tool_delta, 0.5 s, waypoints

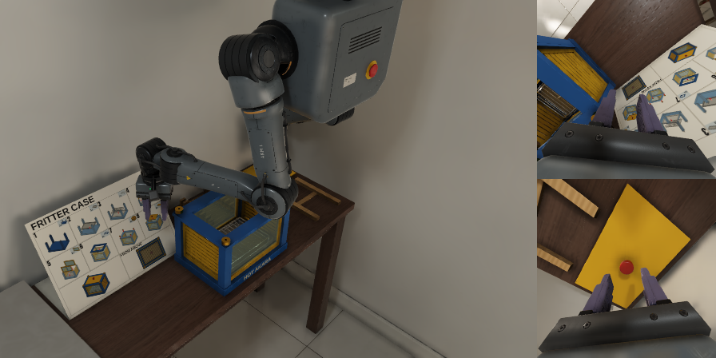R 65 1106 1738, 0 100 0, -100 0 -7, 50. L -255 946 1160, 0 100 0, -100 0 1, 38. Base. Camera 1195, 4 57 82, 100 -7 0

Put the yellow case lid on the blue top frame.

R503501552 L500500500500500500500 B500500500
